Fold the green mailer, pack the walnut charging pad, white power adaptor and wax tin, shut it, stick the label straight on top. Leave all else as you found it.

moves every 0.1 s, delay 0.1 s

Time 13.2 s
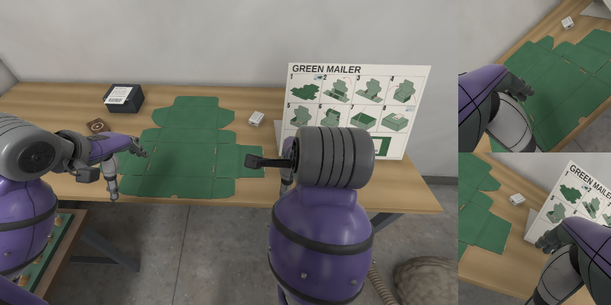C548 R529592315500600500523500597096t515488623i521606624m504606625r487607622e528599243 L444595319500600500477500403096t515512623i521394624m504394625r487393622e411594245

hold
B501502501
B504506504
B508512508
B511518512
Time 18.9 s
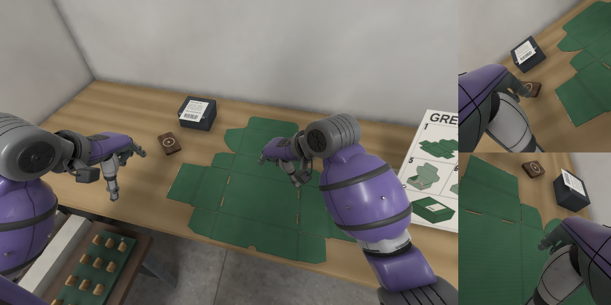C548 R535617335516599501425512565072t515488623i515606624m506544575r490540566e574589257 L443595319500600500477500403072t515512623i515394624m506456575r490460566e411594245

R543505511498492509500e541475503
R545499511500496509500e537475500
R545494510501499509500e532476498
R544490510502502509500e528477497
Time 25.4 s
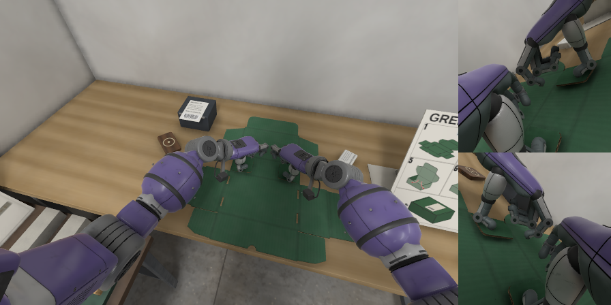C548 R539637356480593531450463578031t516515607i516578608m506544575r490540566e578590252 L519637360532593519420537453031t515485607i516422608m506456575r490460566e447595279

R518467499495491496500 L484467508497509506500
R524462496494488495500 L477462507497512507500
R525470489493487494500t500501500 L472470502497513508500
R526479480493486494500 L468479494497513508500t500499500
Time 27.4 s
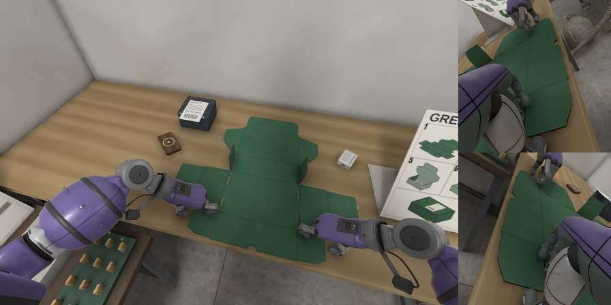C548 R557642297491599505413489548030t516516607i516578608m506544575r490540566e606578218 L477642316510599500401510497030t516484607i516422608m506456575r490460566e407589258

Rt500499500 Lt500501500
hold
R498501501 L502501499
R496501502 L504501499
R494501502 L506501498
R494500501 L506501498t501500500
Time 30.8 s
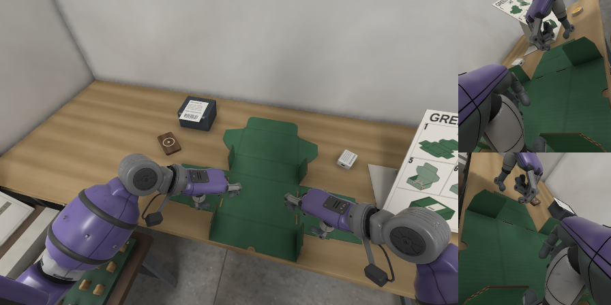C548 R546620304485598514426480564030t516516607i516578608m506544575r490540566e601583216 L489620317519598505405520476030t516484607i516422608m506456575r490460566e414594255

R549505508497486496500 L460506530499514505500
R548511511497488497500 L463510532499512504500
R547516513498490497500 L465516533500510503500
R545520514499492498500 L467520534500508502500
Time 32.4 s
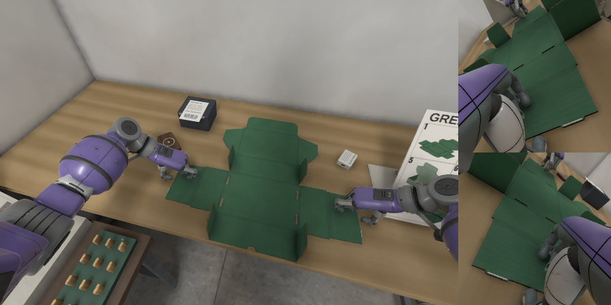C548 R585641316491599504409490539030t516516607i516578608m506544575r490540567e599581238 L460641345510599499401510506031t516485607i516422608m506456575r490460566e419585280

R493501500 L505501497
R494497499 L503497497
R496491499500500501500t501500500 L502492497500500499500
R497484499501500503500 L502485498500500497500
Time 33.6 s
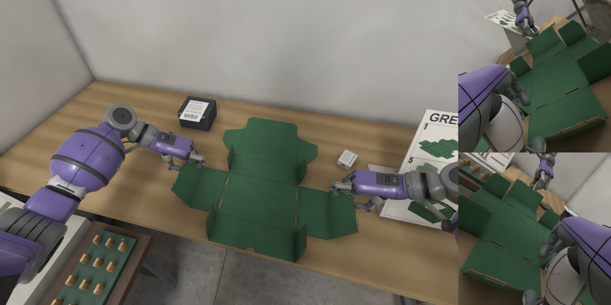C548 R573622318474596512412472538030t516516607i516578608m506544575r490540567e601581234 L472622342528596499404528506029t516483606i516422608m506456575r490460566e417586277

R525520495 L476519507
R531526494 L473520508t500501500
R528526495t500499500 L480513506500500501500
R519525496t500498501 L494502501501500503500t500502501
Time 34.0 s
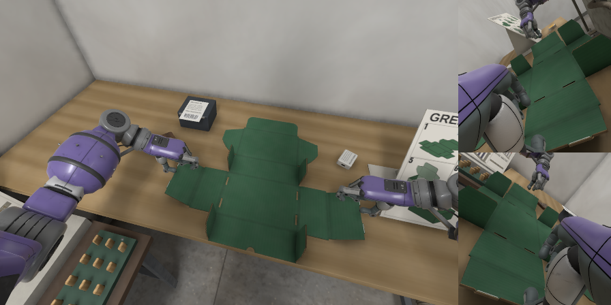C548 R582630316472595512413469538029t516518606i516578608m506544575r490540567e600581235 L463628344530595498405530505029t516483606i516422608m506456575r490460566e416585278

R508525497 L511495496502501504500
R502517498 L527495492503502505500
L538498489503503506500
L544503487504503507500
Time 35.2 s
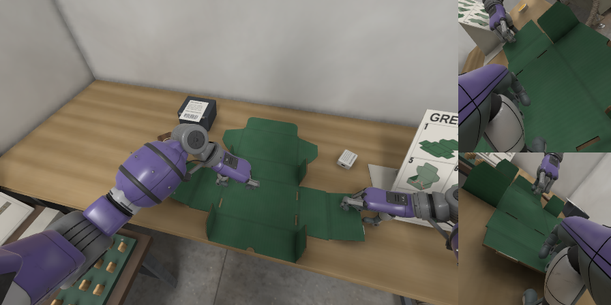C548 R586638315472595512413469538030t516516607i516578608m506544575r490540567e598582237 L509633331505599512402503518031t516484607i516422608m506456575r490460566e437593279

L518517495
L511520497
L507520497
L504512498
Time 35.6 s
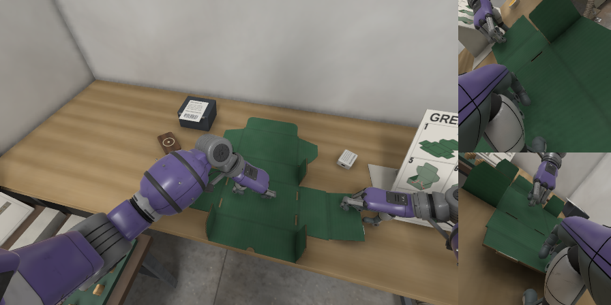C548 R586638315472595512413469538030t516516607i516578608m506544575r490540567e598582237 L517641329503599513402501520031t516484607i516422608m506456575r490460566e443595278

L501505499
hold
hold
hold
Li500499501
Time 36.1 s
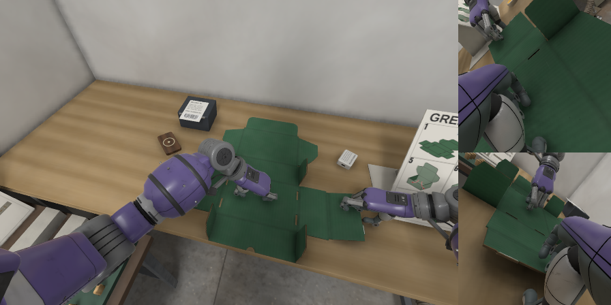C548 R586638315472595512413469538030t516516607i516578608m506544575r490540567e598582238 L518641330503599514402500520030t516485607i516422607m506456575r490460566e443595278

R502500501
Lt499500500
Li500498501
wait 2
R491500502501500502500
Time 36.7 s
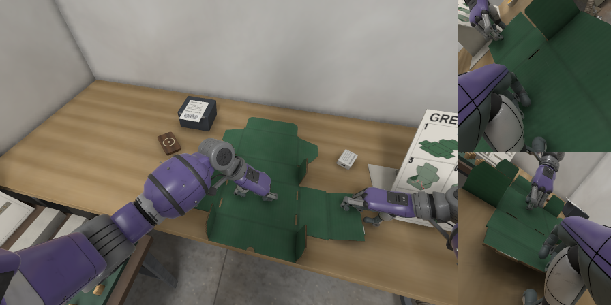C548 R586638315472595512413469538030t516516607i516578608m506544575r490540567e599582238 L518641330503599514402501520031t516485607i516422607m506456575r490460566e443595278

R481499504502500504500
R479496503502500504500
R482491502502500504500 Li499497501
R487482500502500505500
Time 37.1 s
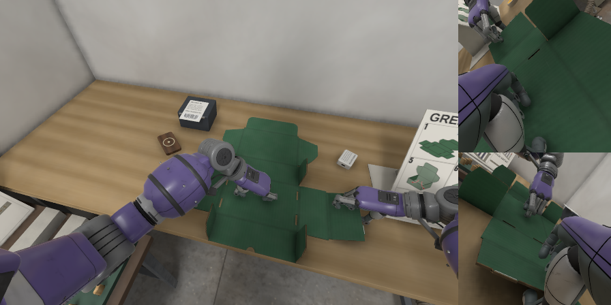C548 R578636316467593515414464537030t516516607i516578608m506544575r490540567e597584236 L518641330503599514402501520031t516485607i516422607m506456575r490460566e443595278

R491475498502500506500e506497490
R492471500503501507500
R489472502503501507500
R483469505503503506500 Lt499499499
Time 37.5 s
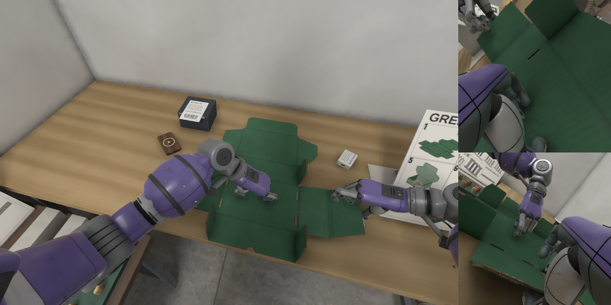C548 R573624316458589519419454536031t516515607i516578608m506544575r490540567e598584232 L518642330503599514402501520031t516485607i516422607m506456575r490460566e443595278

R477468507502504505500t500500499
R473469509501505504500
R470473509501506503500 Li499497502
R467476510501505502500 Lt500501500
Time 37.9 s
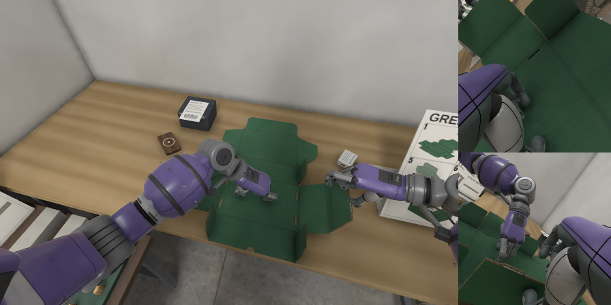C548 R561611320455586524424449541031t516515607i516578608m506544575r490540567e598585229 L518642330504599514402501520029t515483607i516422607m506456575r490460566e443595278

R466480510501505502500
R469487510501505502500t499500500
R470491509501505501500 Li499496502
R473495508501504501500 Lt501501500
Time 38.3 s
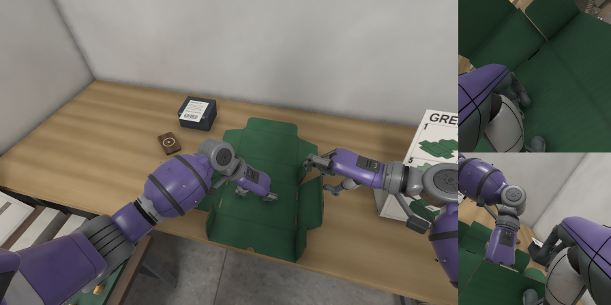C548 R547604324456585528428447546031t515515607i516578608m506544575r490540567e595587230 L518642330504599514402501520029t515484607i516422607m506456575r490460566e443595278

R480497506500503500500
R504501499499500498500 Lt501502501
R531504492499497496500t501500500 Li499495503
R544508489499495495500
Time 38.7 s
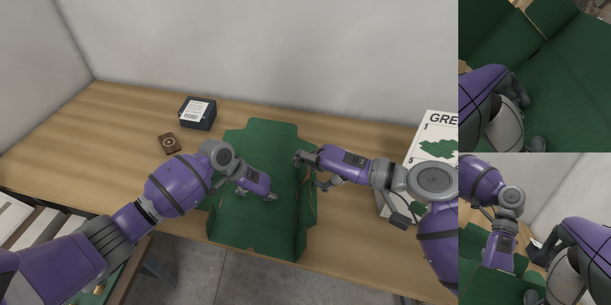C548 R549604323458587528427450546031t515515607i516578608m506544575r490540567e596586230 L518642330504599514402501520030t515484607i516422607m506456575r490460566e443595278

R544511489499494495500
R539510490499494493500
R529506491499494492500 Lt501502500i499495502
R514498495499494491500
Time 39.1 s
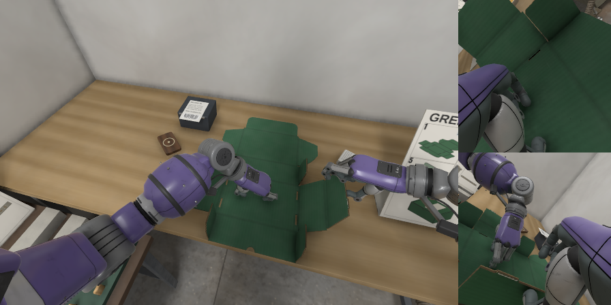C548 R565608319465590524419458540031t516515607i516578608m506544575r490540567e602581228 L518641330504599514402501520030t515484607i516422608m506456575r490460566e443595278

R499491500499495491500
R480484505500496493500
R470482507501498495500
R478488505501499497500e501497509
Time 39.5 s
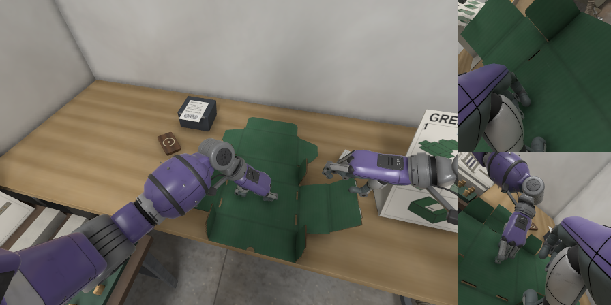C548 R559603320473594522412467535031t516515607i516578608m506544575r490540567e603579233 L518641330504599514402501520030t516485607i516422608m506456575r490460566e443595278

R492496502 Lt502502500
hold
hold
hold
Rt501499504i500503506m500500504
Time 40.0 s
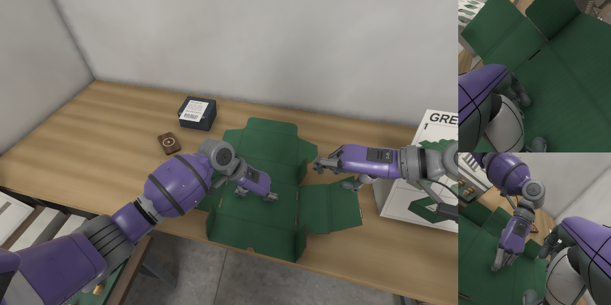C548 R557601320474594522412468534031t516515607i516578608m506544575r490540567e603578233 L518641330504599514402501520031t516485607i516422608m506456575r490460566e443595278

Rt503492512i501512514m499501520r500498513 Li499495501
Rt500483515i502521515m498522541r499508537
Rt497477511i504521509m498555544r497544553
Rt499482504i505512502m499552527r498561540 Lt501501500
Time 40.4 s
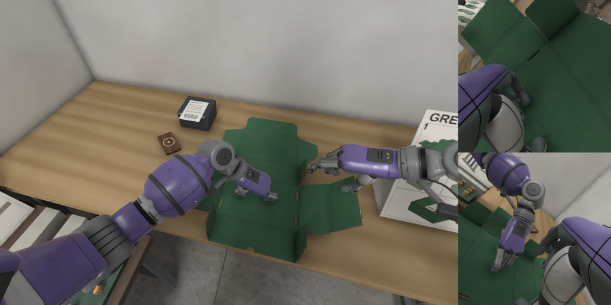C548 R557601320474594522412467534071t516498623i518601624m504566618r489551607e603578233 L518641330504599514402501520032t516485607i516420608m506456575r490460566e443595278

Rt500490500i503504500m500534507r499550515
Rt500496499m500517499
Rr500512498 Li499497502
Rm500505500 Li499498502
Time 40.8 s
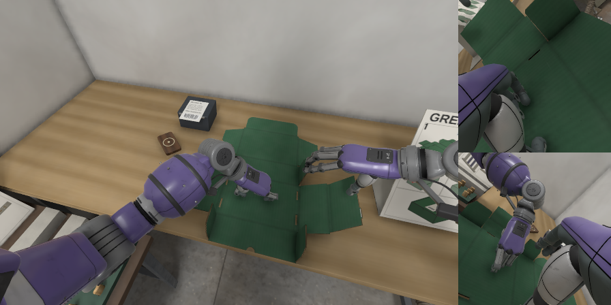C548 R557601320474594522412467534096t516488623i521605624m504605625r488602623e603578233 L518641330504599514402501520032t516485607i516420607m506456575r490460566e443595278

hold
hold
R481508503502498494500 L486493501499499500500
R461517505504496488500 L473481504498499499500i500499501e481498498
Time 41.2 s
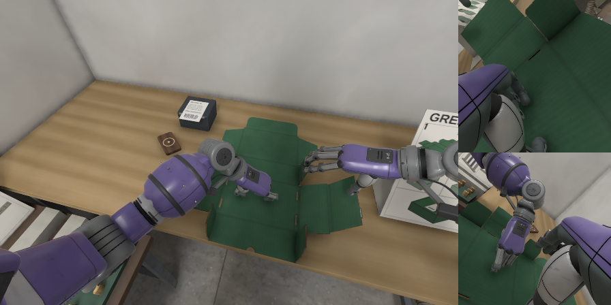C548 R554603320477595523411470533096t515488623i521605624m504606625r488606622e602579234 L516640329504599513402501519033t517485607i515419609m506456575r490460566e441595278

R452520505505495485500 L463476509498499497500t499500500i501502499
R457521504505495486500 L459483510497498495500t499499500
R463527505506496488500 L456488512496498494500i500502499
R469534506506497489500 L453490514496498494500
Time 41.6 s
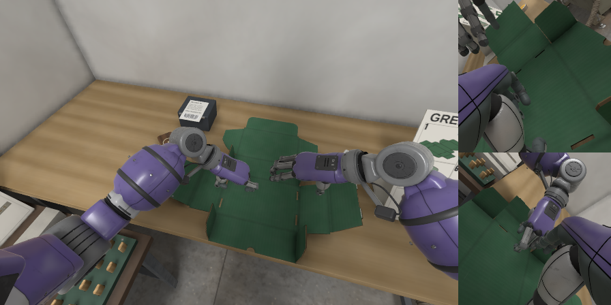C548 R536613323495595530404487525096t515488623i521605624m504606625r488606622e594584241 L499632333511599509402509517031t516485607i516421608m506456575r490460566e429592276

R477539506506498490500 L452492514496498495500
R483541506505499492500 L451492514495497495500
R490534504503500495500 L453492513495497494500
R495526502502500498500 L452493514496498494500
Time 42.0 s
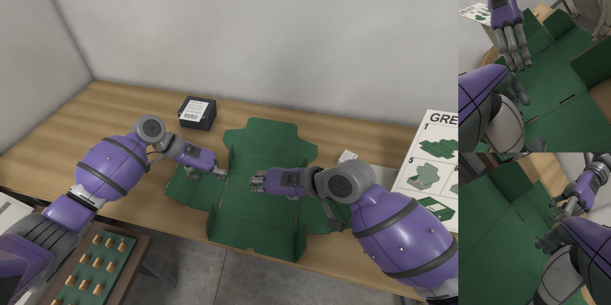C548 R529629325506593536403497523096t515488623i521605624m504606625r488606622e587589242 L478628339519598504402519512031t516484607i516421608m506456575r490460566e419588276

R498521500 L454497514496498494500
R500519500 L459502513496497494500
R500519500 L465511511497497495500
R499517500 L475519508497498496500
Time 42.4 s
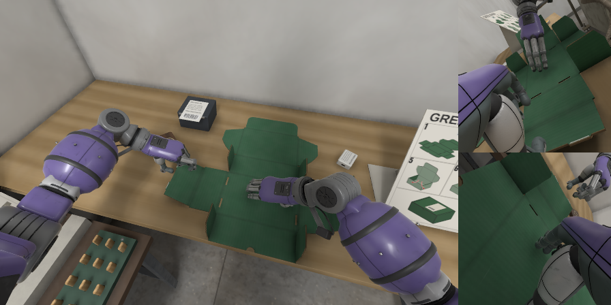C548 R528638326506593537403497523096t515487623i521605624m504606625r488606622e585591240 L460629344528596500404528507031t516484607i516421608m506456575r490460566e415584278

R500510500 L489525504498499497500
R502509499i501501500 L502526501
Rt502504502 L513517498500500499500
R502509500499499500500t502505502i502501500 L519504496500500497500
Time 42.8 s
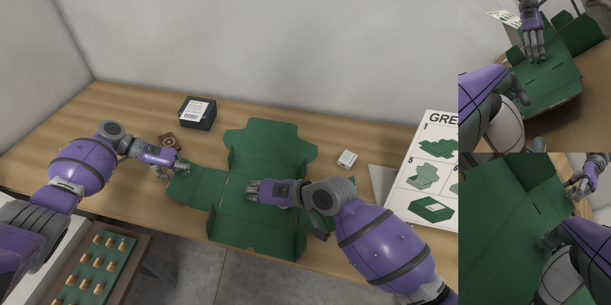C548 R528638326506592538403497523096t513485622i520605624m504606625r488606622e584592241 L460638345532595498406532506031t516484607i516421608m506456575r490460566e419585280

L519495495500500496500
Rt503505502i503501500 L515489495499500495500
Rt503506502 L511482496499500494500
L508475496500500494500
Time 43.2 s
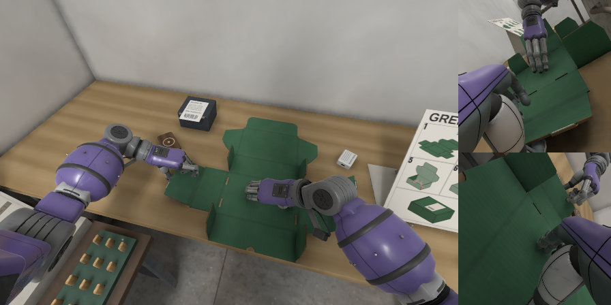C548 R528638326506592538403497523096t514485622i520606624m504606625r488606622e584592241 L467633342539592498408539506031t516484607i516421608m506456575r490460566e419587278

Rt503507502i504500500 L508472497500499493500
L512471497499499492500
Rt503508503 L519469497499497493500
L524468496499496495500
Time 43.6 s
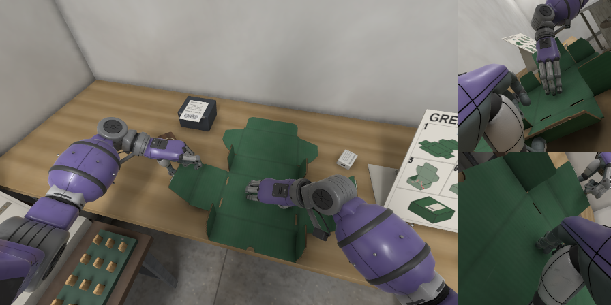C548 R528638326507592538403497523096t514485622i521605624m504606625r488606622e584592241 L472621340548588499412548503031t516485607i516421608m506456575r490460566e418589274

Rt503509503 L528470495500495496500t500500499
Rt503510503 L531473494500494497500
Rt504510503 L533478494500495498500
Rt504511503 L535481494500495498500
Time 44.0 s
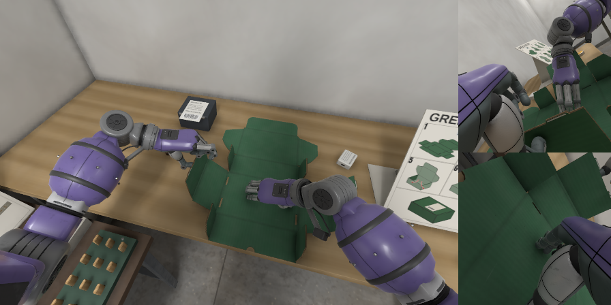C548 R528638326506592538403497523096t515485622i521606624m504606625r488606622e584592241 L486608338552586502414552497031t516485607i516421608m506456575r490460566e420591271

Ri504501500 L533487494500495498500
L530492494500495499500
Rt504512504 L528495495500496500500
L521498497500497500500
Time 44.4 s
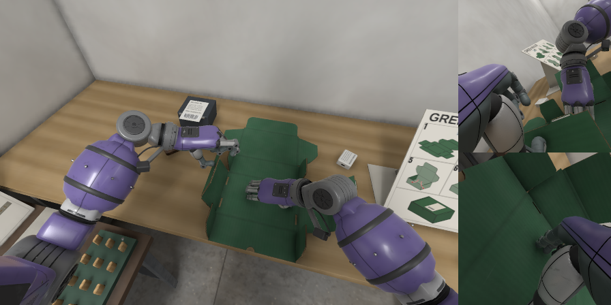C548 R528638326507592538403498523096t515486622i521607624m504606625r488606622e584592241 L499604335552585506415553491031t516484607i516421608m506456575r490460566e424594269

L495501503500500501500
Rt504512504i503498501 L468505508500503504500
L456508511501505505500
L456510511502506506500
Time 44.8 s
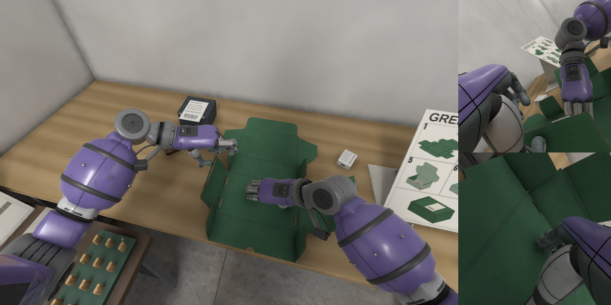C548 R528638326507592538403498523096t515487623i522607624m504606625r488606622e584592241 L489605337548587505413549494031t516484607i516421608m506456575r490460566e419591270

L463509509502506507500
Ri502497501 L469507508503506508500
L485499504504506508500
L501491499504505507500
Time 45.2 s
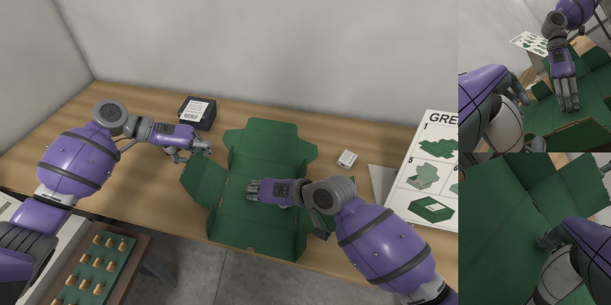C548 R528638326506592538403497523096t515487623i521607624m504606625r488606622e584591241 L477608340539592506408539504031t516484607i516421608m506456575r490460566e414587274

L519485495503504506500
L530482493503503505500
Rt504512504i502496502 L523488495
L508496498
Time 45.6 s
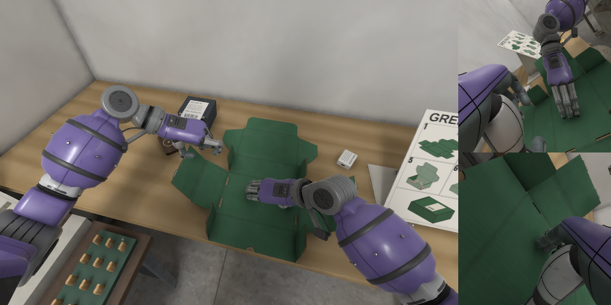C548 R528638326507592538403498523096t515487623i521607624m504606625r488606622e584592241 L485601337533594508406532509031t516484607i516421608m506456575r490460566e416586277

Ri502495502
Rt504512504
Rt504513504
hold
L500501502
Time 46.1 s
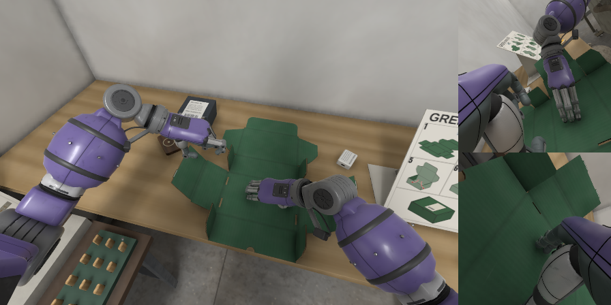C548 R528638326506592538403497523096t515487623i521607624m504606625r488606622e584592241 L485601337533594508406532509031t516484607i516421608m506456575r490460566e416586277

Ri502495502
Rt504513504 L501501502
hold
Rt505514504
hold
Lt500501501i500499502
Rt505514503 Lt501505508i500494510m500499511r500501505
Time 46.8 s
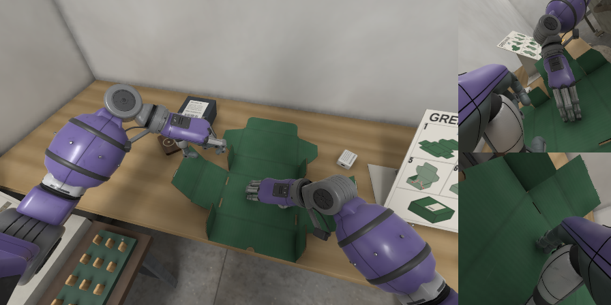C548 R528638326507592538403498523096t515487623i521607624m504606625r488606622e584592241 L486601337533594508406533509031t516484607i516421608m506456575r490460566e416586277

Ri502494502 Lt503513515i502484516m499491532r499499524
Lt499521514i504479513m498462546r498473550
Lt498521508i505485506m498441536r498445548
Rt505515504 Lt499513502m499449516r499437526
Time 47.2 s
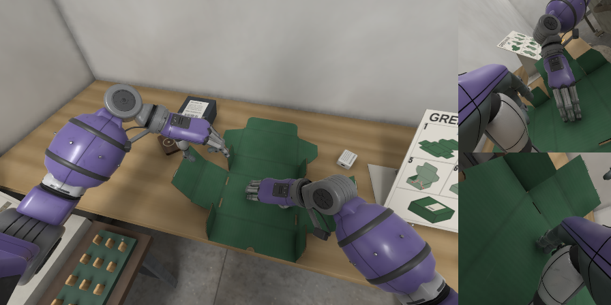C548 R528638326507592538403498523096t515487622i521607624m504606625r488606622e584592241 L486601337533594508406533509081t516506624i519398625m504421624r488435618e416586277

Lt500505500i502497499m500476501r500466506
Lt500503499m500491499r500484498
Rt505516504i502493502 Lm500497500r500493498
hold
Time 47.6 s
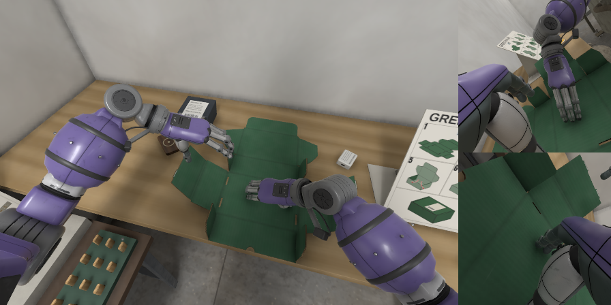C548 R528638326507592538403498523096t515487623i521607624m504606625r488606622e584592241 L486601337533594508406533509096t516512623i521395624m504394625r488396622e416586277

Li500499500
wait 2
Ri502492503
Rt505517505
hold
